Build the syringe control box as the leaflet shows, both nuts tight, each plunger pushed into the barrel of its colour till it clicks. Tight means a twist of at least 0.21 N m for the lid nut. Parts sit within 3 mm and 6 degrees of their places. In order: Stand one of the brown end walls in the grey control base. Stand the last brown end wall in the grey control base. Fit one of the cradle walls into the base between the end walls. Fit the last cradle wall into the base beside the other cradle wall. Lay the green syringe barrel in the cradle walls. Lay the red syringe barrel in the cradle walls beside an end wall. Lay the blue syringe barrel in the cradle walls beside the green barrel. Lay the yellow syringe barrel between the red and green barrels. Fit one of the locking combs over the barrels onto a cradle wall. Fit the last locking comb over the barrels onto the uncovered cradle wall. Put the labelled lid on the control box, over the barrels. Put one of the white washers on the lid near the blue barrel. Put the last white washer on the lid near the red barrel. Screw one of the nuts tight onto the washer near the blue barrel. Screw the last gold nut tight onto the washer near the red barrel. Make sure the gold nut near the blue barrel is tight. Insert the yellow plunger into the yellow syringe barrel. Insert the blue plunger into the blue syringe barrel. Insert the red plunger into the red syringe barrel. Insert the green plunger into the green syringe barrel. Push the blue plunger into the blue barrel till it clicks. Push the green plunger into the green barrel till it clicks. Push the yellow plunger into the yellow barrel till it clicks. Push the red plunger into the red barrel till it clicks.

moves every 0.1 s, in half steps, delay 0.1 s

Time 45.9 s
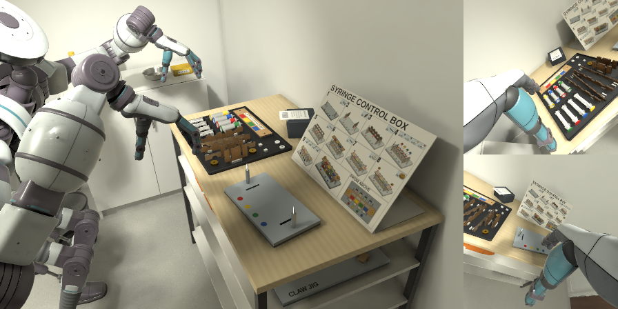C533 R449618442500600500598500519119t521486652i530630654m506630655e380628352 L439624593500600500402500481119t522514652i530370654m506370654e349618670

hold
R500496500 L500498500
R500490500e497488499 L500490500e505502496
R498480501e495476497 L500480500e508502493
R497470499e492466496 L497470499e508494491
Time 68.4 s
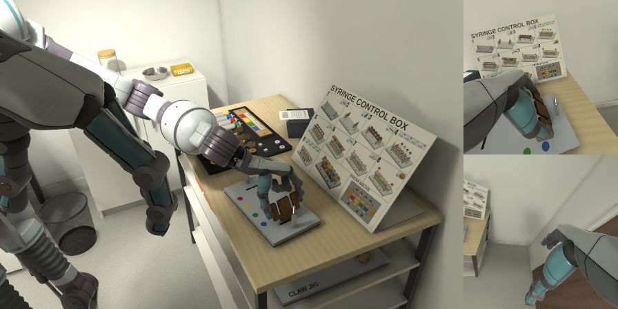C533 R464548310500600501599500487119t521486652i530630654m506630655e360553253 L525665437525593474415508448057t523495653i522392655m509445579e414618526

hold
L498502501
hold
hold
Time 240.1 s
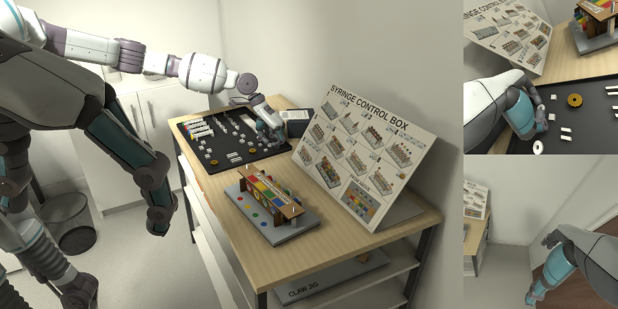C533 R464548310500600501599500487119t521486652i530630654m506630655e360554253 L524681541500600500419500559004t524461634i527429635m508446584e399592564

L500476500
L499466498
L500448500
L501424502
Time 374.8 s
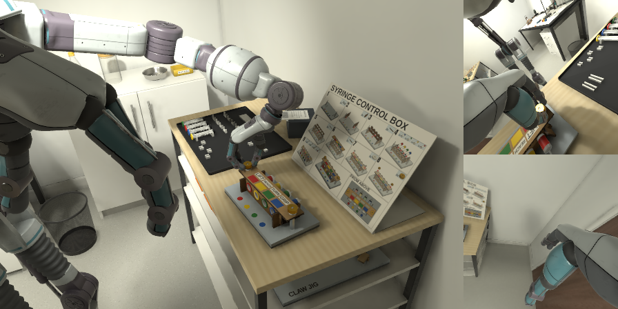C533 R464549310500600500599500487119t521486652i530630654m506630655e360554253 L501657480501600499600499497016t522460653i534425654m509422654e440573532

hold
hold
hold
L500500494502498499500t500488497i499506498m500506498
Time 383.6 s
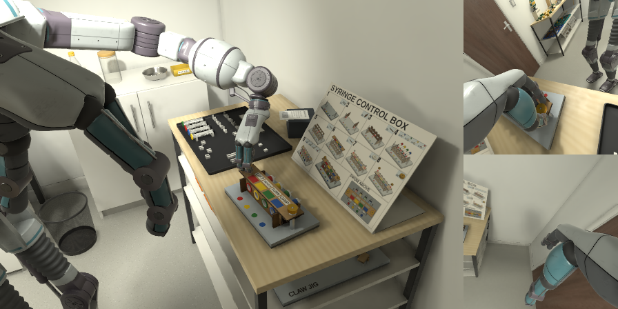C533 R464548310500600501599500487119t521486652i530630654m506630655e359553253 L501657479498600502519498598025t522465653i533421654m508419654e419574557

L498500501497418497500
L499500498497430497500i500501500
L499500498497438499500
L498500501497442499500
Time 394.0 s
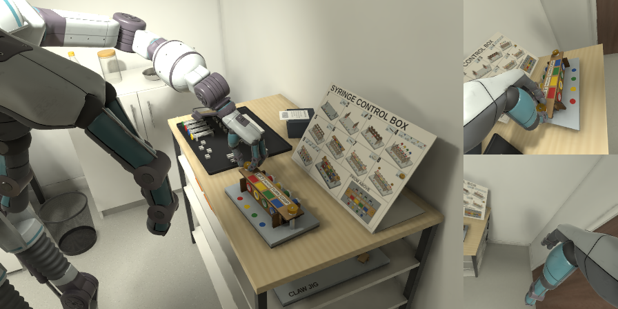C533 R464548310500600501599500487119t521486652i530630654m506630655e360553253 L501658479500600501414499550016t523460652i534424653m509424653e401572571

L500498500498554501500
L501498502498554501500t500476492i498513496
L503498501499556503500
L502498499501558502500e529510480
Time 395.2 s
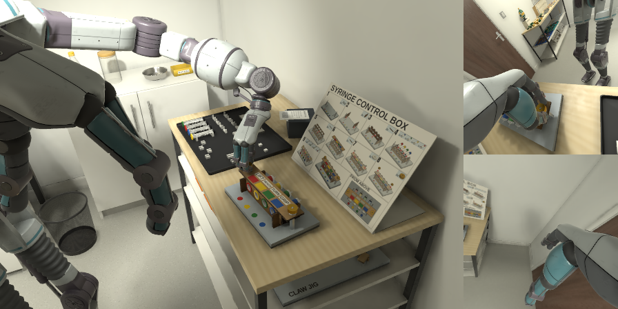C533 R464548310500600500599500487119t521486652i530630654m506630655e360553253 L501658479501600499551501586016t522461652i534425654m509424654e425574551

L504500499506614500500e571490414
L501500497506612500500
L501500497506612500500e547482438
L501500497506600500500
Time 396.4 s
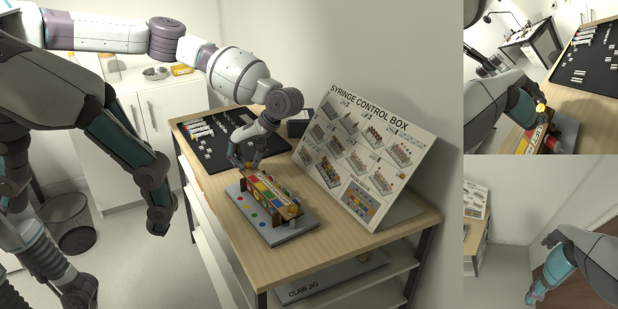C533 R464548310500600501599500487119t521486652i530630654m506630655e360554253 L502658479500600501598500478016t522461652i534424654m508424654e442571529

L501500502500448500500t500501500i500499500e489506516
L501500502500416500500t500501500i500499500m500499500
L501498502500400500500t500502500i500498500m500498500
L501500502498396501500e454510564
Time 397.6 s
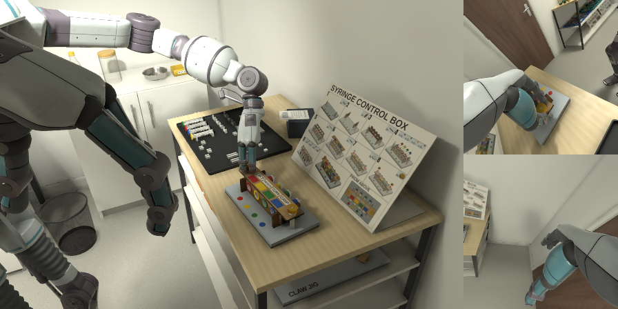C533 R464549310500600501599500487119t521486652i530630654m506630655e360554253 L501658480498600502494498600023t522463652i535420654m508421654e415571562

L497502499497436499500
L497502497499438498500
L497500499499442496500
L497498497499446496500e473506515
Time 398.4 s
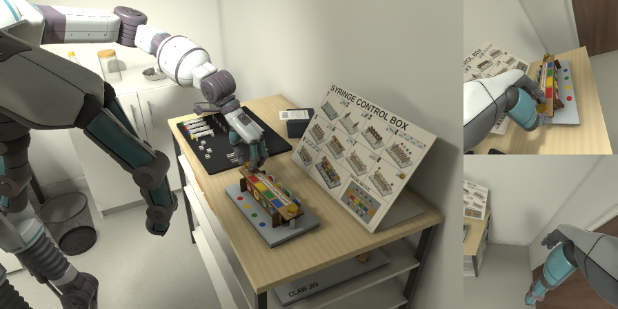C533 R464548310500600501599500487119t521486652i530630654m506630655e359553253 L501657479498600500417499556023t521464652i535420654m508421654e402570571

L501500497502428499500t501499500
L503496497501420497500
L501500497501424497500t501500500
L499500498503454497500
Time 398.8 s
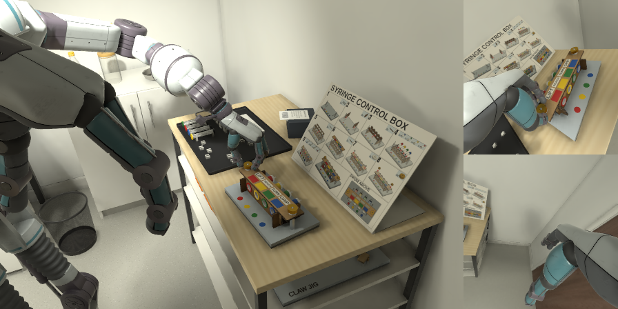C533 R464548310500600500599500487119t521486652i530630654m506630655e360554253 L501657479499600498400499508023t522464653i535420654m508420654e401579569

L501500497504484499500
L500500500t500499500
hold
hold
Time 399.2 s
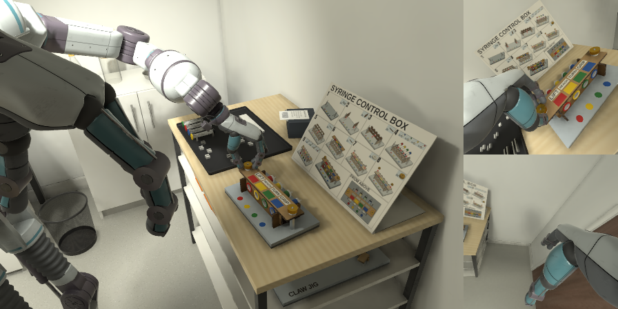C533 R464548310500600501599500487119t521486652i530630654m506630655e360554253 L501657479500600499401500488024t522465653i535420654m508420654e403583566

L499500498500502500500t499501500i499500500m501500500
L499502498500504500500i499504500m501504500
L500502500500506500500i499505500m501505500
L500502500500508500500m500505500
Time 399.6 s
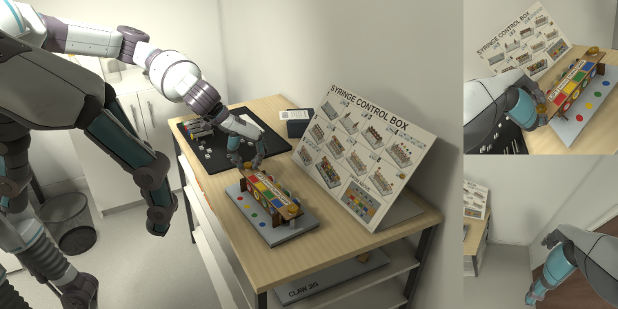C533 R464548310500600501599500487119t521486652i530630654m506630655e360554253 L501657479500600499401500489024t521465653i534421654m509421654e403583566

L498502501500510500500t501496500m500502499
L498502501500516500500t502484496i499507497m499507496
L498502501500540500500t503473491i498512495m499512494
L498502501501566502500t503471490i497514495m499514494
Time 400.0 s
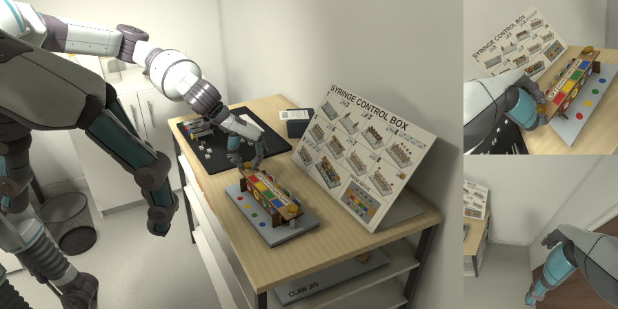C533 R464548310500600501599500487119t521486652i530630654m506630655e360554253 L501658479500600499400500497019t522463653i534424655m509424654e402582567

L501500502500556500500i497514495m500514494e493464517
L500500500497526499500t500474491
Lt498474491m500512495
L499500498t497474490i498515495
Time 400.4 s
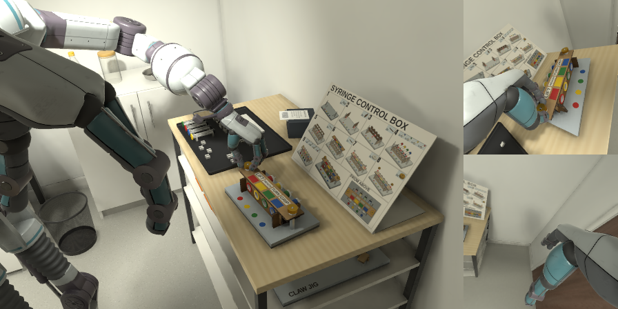C533 R464548310500600500599500487119t521486652i530630654m506630655e360553253 L501658479500600500405500531015t526461652i533424654m508426653e400576570

hold
L499500498500518500500
L499500498500542500500
L499500498500558500500t496475491e512468504
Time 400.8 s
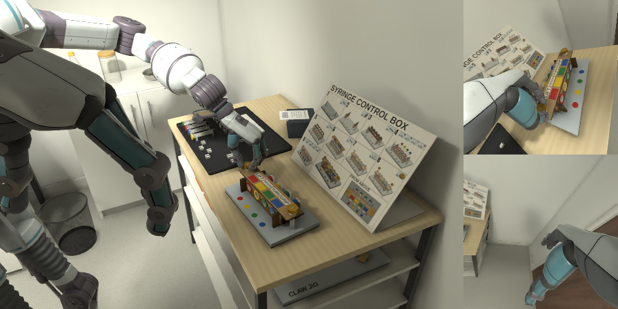C533 R464548310500600501599500487119t521486652i530630654m506630655e360553253 L501658479500600500406500535015t525460652i534425654m508426653e400575571

L500500500498548501500
hold
L499500498
Lt495474490
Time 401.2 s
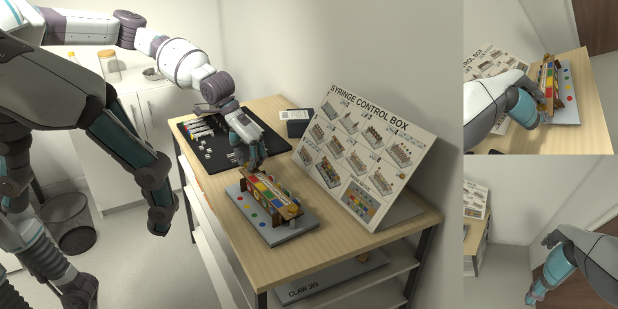C533 R464549310500600500599500487119t521486652i530630654m506630655e360554253 L501658480500600499421500561015t525460652i534425654m508426653e402571572

hold
L499500498500514500500e509488497
L499500498500536500500
L499500498500542500500
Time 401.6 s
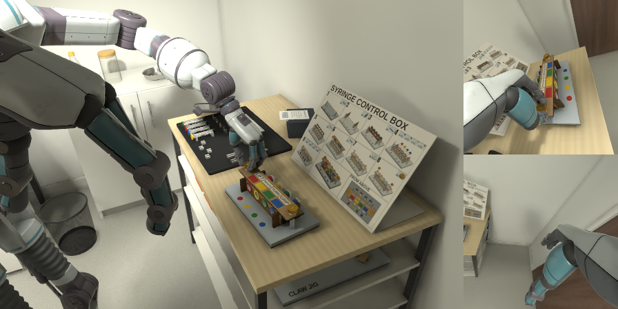C533 R464548310500600500599500487119t521486652i530630654m506630655e360554253 L501658480500600499423500564015t523460652i534425654m508426654e402570571

L499500498500528500500
Lt495475490m500511495
hold
hold
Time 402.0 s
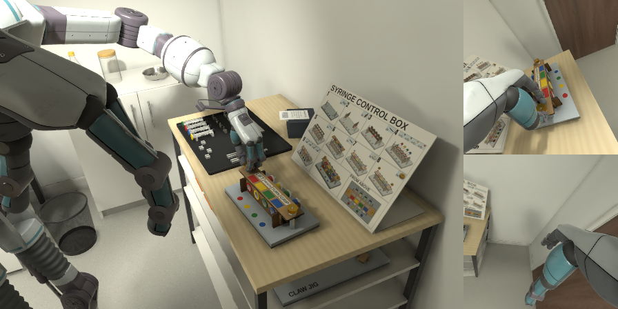C533 R464549310500600500599500487119t521486652i530630654m506630655e360553253 L501658480500600499437501578015t523460652i534424654m508426653e404569571

L499500498503524501500
L500500500503548501500
L502500499500560500500
L499500498500544500500
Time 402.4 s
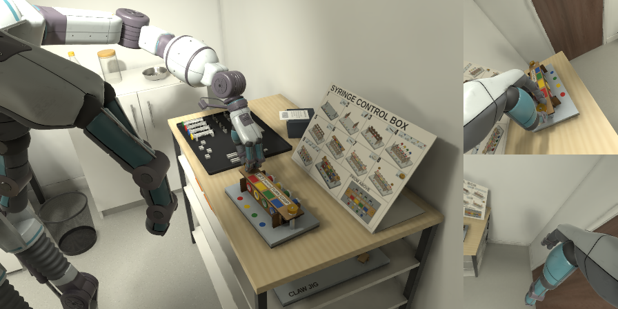C533 R464548310500600500599500487119t521486652i530630654m506630655e360553253 L501658480499600500450500587015t522461652i534424654m508426653e406570569

L499500498
hold
Lt495473490m501509496
L497500499500504500500
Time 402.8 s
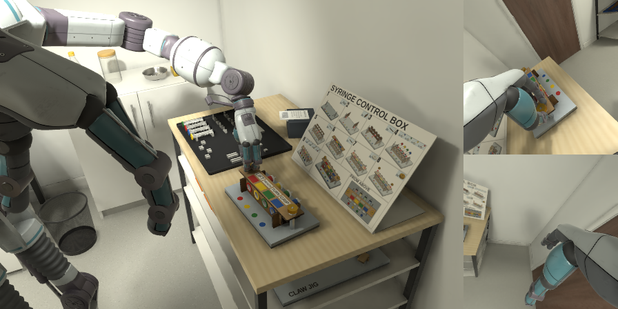C533 R464548310500600500599500487119t521486652i530630654m506630655e360553253 L501658480500600500467500594015t522461652i534424654m508427653e408572567

L499500498500522500500
L499500498500544500500
L497500499501540502500
L497500499503520501500
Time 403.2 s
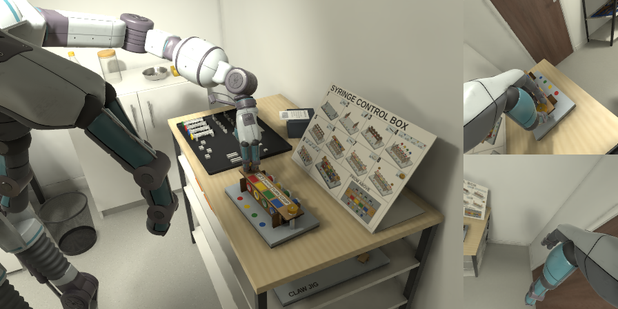C533 R464548310500600500599500487119t521486652i530630654m506630655e360553253 L502658480500600499481501598015t522461652i534424654m509427653e410573565

hold
L497500499502504499500
hold
hold
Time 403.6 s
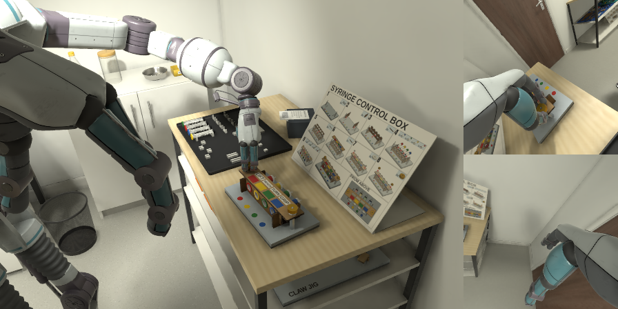C533 R464548310500600500599500487119t521486652i530630654m506630655e360553253 L502658480499600500488500599015t523461652i534424654m509427653e412574563

L497500499500528500500
L498500501500548500500t493473490m500508497
L498500501501540502500
L498500501503518501500t501474491i497520493m500508497
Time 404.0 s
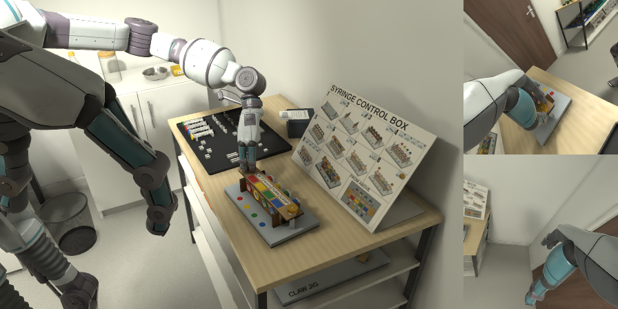C533 R464548310500600500599500486119t521486652i530630654m506630655e360553253 L502658479500600499505501600013t516459651i534423655m509429653e415576560

Lt508476492i496521493m500508497
Lt516481494i497517495m499509496
Lt515481494
Lt513489497i498511496m499503498
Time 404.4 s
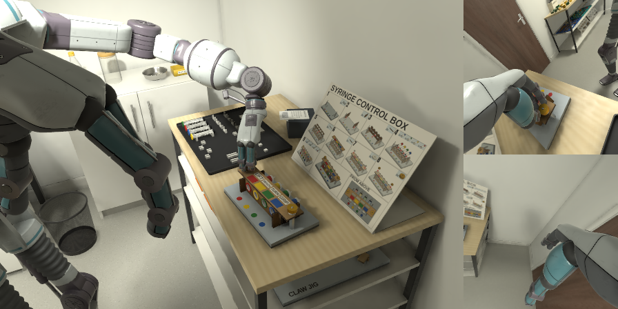C533 R464548310500600501599500487119t521486652i530630654m506630655e360553253 L502658478499600499513501599000t508450648i534425655m509433652e417577558

Lt509504502i498501498m500492501
Lt509514504i500495499m500486502
Lt510516505i499494500m501486503
Lt511515504i499494500
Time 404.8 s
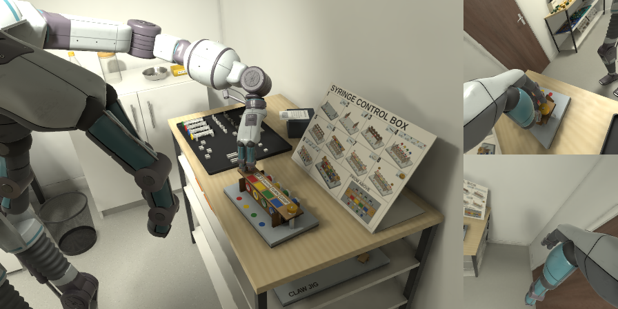C533 R464549310500600501599500487119t521486652i530630654m506630655e360553253 L502657479499600499513501599009t510454650i534423654m509427653e417576559

Lt512509502i499497500m500497501
Lt504502501
Lt500498500i500501500
hold
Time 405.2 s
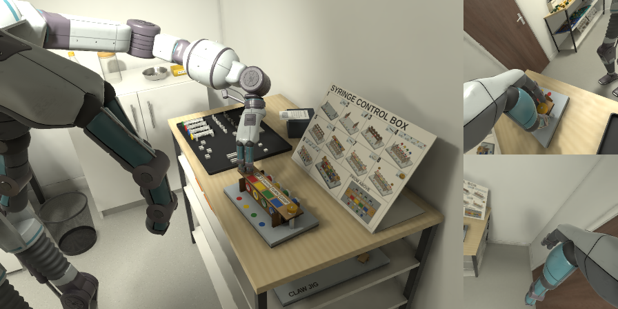C533 R464548310500600500599500487119t521486652i530630654m506630655e360553253 L501658480499600500513500599031t524469654i534417654m509418655e416576559

hold
hold
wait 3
L498500501
hold
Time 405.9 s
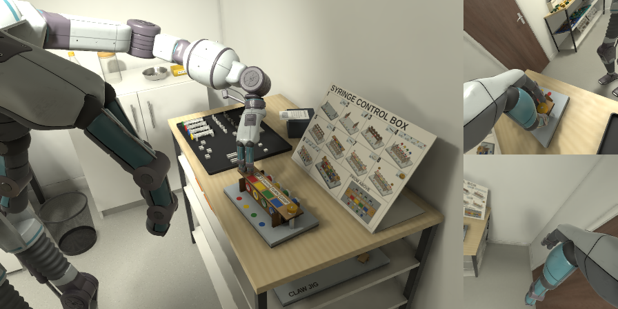C533 R464548310500600501599500487119t521486652i530630654m506630655e360553253 L501658479499600500513500599028t522466654i533418654m509418655e416576559

hold
hold
L496502501500496500500
L492502501500494500500
L492500501500490500500
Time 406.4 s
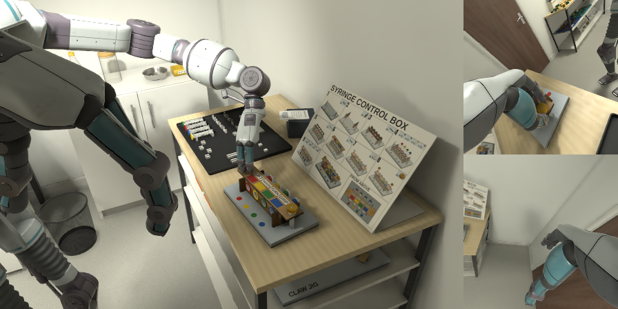C533 R464548310500600501599500487119t521486652i530630654m506630655e360553253 L501658480499600500512500599028t522466654i533418654m509418655e416576559

L496498499500480500500
L500498500500454500500
L500500500500430500500e457474542
L496500501500426500500
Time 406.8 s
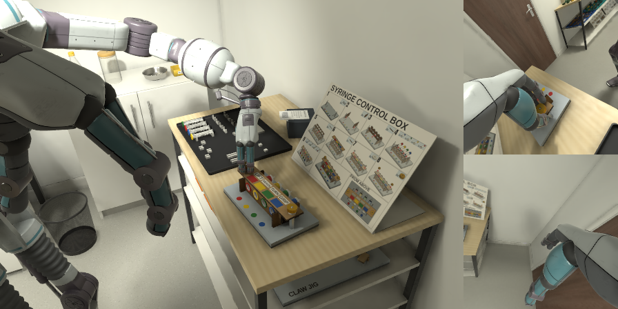C533 R464548310500600501599500487119t521486652i530630654m506630655e360553253 L500658480499600501494499600028t522466654i533418654m509418655e412575563

L496498501499434498500
L497500499497440499500
L499500498497440499500
L499500496499440498500e471514514
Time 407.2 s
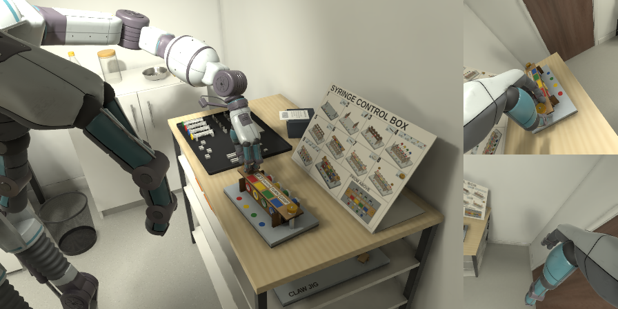C533 R464548310500600501599500487119t521486652i530630654m506630655e360553253 L500658480498600500447499585028t522466654i533418654m509418655e405570570

L497498499499442498500e467536509
L497500499499438498500e466554500
L500498500501432497500e470568491
L499500498502426499500
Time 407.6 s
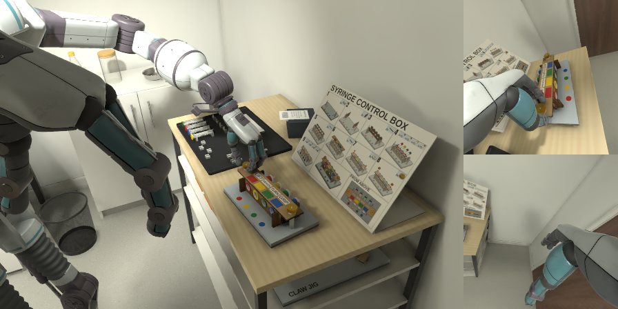C533 R464549310500600501599500487119t521486652i530630654m506630655e360554253 L499658480498600499416499554028t522466654i533418654m509418655e399576572

L500502500502416499500
L504498499501412497500
L502500499503440497500
L500500500504474499500
